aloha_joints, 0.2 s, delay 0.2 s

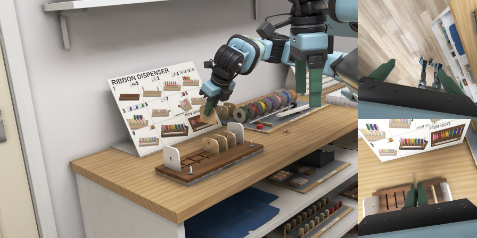R joints 142 37 -98 99 -104 99 103, 597 -243 151, 35 -35 -87, -70 -71 1, 5. L joints 18 132 48 108 137 -98 45, 393 284 319, 0 0 -100, 0 -100 0, 110. Torso joints 303. Base. Camera 581 1113 523, 8 -96 -28, -99 -6 -8
[0.311, 2.310, 0.843, 1.877, 2.388, -1.709, 0.788, 1.00, 2.473, 0.637, -1.710, 1.729, -1.812, 1.725, 1.805, 0.05, 0.303, 0.000, 0.000, 0.000]

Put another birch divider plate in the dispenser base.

[0.311, 2.311, 0.844, 1.877, 2.389, -1.709, 0.789, 1.00, 2.438, 0.385, -1.673, 1.469, -1.771, 1.756, 1.792, 0.00, 0.303, 0.000, 0.000, 0.000]
